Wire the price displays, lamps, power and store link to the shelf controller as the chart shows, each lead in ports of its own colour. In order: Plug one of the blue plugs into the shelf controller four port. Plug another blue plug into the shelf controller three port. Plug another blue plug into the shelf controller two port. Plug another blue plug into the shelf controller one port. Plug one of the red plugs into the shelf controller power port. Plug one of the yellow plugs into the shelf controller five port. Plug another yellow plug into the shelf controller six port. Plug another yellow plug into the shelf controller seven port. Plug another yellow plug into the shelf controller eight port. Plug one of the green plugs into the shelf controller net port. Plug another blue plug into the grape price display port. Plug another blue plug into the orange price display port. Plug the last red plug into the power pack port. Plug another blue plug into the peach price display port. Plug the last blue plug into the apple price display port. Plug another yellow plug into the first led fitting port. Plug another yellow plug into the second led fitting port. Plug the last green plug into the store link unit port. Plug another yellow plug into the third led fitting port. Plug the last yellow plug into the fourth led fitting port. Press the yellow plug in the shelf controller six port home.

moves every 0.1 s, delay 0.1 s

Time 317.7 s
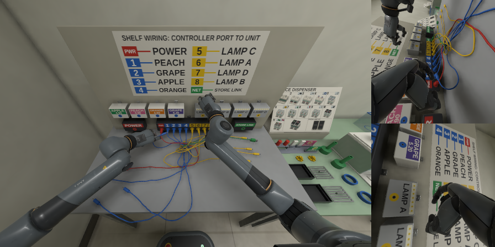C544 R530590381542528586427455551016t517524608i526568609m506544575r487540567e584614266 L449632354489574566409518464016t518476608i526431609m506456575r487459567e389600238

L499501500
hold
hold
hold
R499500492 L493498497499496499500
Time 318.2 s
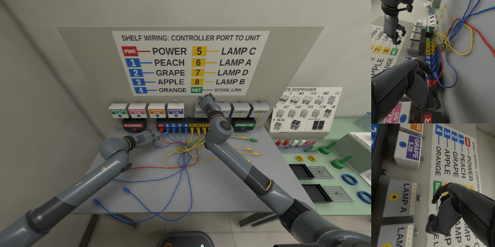C544 R530590381542528586427455551016t517524608i526568609m506544575r487540567e584614266 L449632353488574566409518463016t518476608i526431609m506456575r487459567e389599237

R498500483 L483495493499492499500
R496500471 L470490487499487499500
R494500462 L459487482499481499500
R487504464498501501500 L454486480499479498500
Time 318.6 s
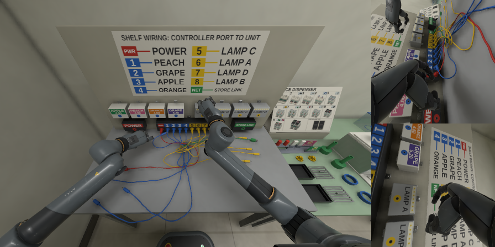C544 R529590372542528586427455551016t517524608i526568609m506544575r487540567e585615261 L438629349479575562416519450016t518476608i526431609m506456575r487459567e389600230

R480509471496502501500 L451486480498478498500e512507465
R470515481494502501500 L450486481498477499500
R462520490492502502500 L450486482498477499500
R455524498490503503500e462508514 L450486482498477499500
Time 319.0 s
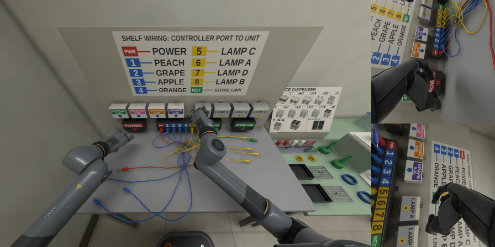C544 R518596360543535583429457555016t517524608i526568609m506544575r487540567e580619255 L416623339462578550438519424016t518476608i526431609m506456575r487459567e394603215

R451526502489503504500e457505518 L450486481498478499500
R448527503489503504500e462498526 L450486481498478499500
R447528504489503503500e473489538 L453487483498479499500
R448528504488503503500e478481546 L465490487498484499500
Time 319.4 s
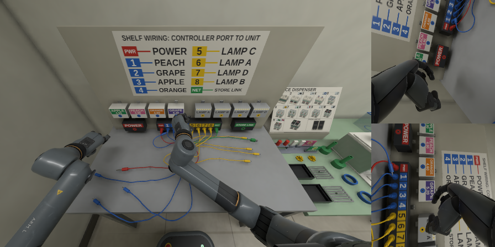C544 R499606360545548575433462564016t517524608i526568609m506544575r487540567e563621263 L396618330452580536463518409016t518476608i526431609m506456575r487459567e398603207

R449529505488503504500e476477546 L477494492499489500500
R450528505488503504500e467480533 L489497496
R450527504488502504500e456485516
R448527503489502504500e455482513 L500500499500499500500
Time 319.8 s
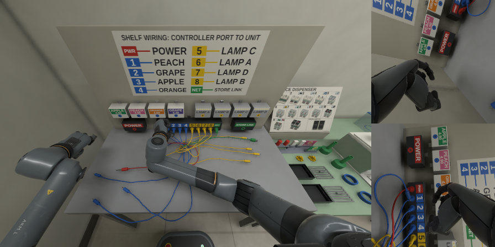C544 R474621361547564561439473575016t517524608i526568609m506544575r487540567e550612280 L385615325447581526479517404016t518476608i526431609m506456575r487459567e399604206

R451526502490502504500e461474519 L500500500
R464520502491502503500e472475518
R478513502494501502500e482483511
R489506501e492492505
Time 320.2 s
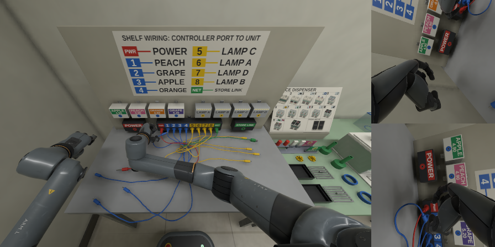C544 R456631362547573550443481580016t517524608i526568609m506544575r487540567e533602287 L385615326447581525480517404016t518476608i526431609m506456575r487459567e399604206

R497500500499499502500
hold
hold
hold
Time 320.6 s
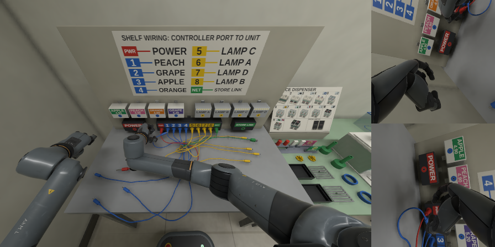C544 R454632362545574549443481580016t517524608i526568609m506544575r487540567e530600289 L385615326447581525480517404016t518476608i526431609m506456575r487459567e399604206

hold
hold
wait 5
R502503501
R503507504e503497504
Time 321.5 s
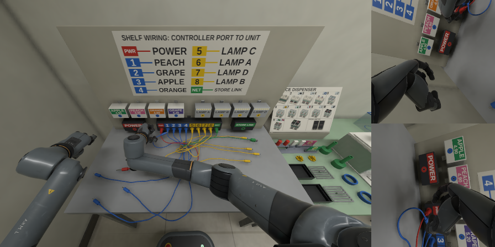C544 R454632362545574549443481580016t517524608i526568609m506544575r487540567e531600289 L385615326447581525480517404016t518476608i526431609m506456575r487459567e399604206

R505512508e505493508
R506516510e505493509
R505517507e504493508
R503515504e502494507
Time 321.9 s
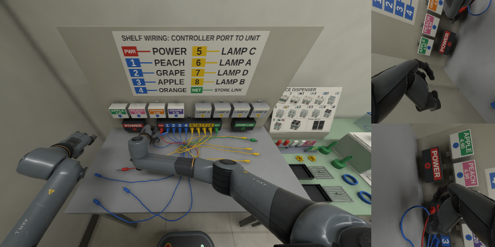C544 R456638365545574549443481580016t517524608i526568609m506544575r487540567e532598291 L385615326447581525480517404016t518476608i526431609m506456575r487459567e399604206

R501511502e501495505
R500507500e500496503
Re500498502
hold
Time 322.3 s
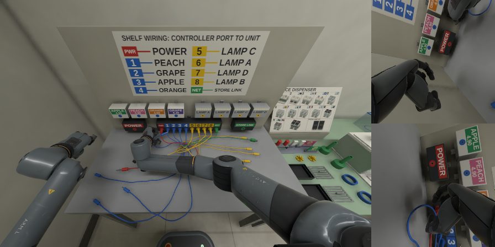C544 R456642366545574550443481580016t517524608i526568609m506544575r487540567e533596294 L385615326447581525480517404016t518476608i526431609m506456575r487459567e399604206

hold
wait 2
Rt500505499i499495500
hold
Rt500504500i499495500
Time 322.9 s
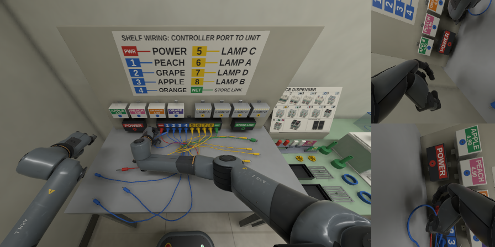C544 R456642366545574549443481580014t517525608i526567609m506544575r487540567e533596294 L385615326447581525480517404016t518476608i526431609m506456575r487459567e399604206

Rt500502500i499495500
Ri499495500
Rt500502500i499495500
Rt500503500i500495500
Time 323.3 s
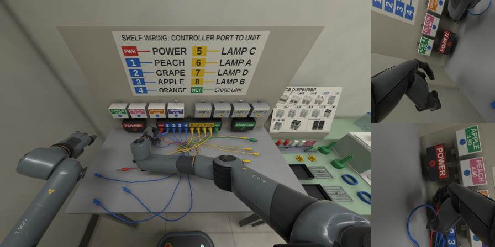C544 R456642366545574549443481580006t517529607i525559609m506544575r487540567e533596294 L385615326447581525480517404016t518476608i526431609m506456575r487459567e399604206

Rt500503500i500495500
Rt500504500i500495500
Rt500504500i500495500
Rt500504500i500495500
